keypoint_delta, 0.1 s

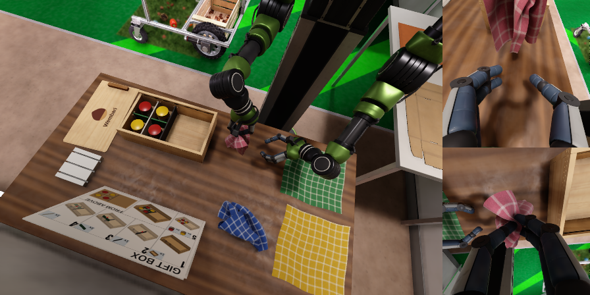R 113 649 361, 0 100 0, -94 0 34, 0, tips 0 -7 146, 12 5 147, -12 6 148. L 238 733 338, -77 58 25, 31 0 95, 45, tips 0 31 145, 12 -31 146, -12 -31 147. Base. Camera 813, 6 91 41, 100 -7 0

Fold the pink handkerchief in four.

R500488500501499501501499501t500517491i500487494m500485493 L491497512480486482493485498t500495500i500505500m500505500 B500500500
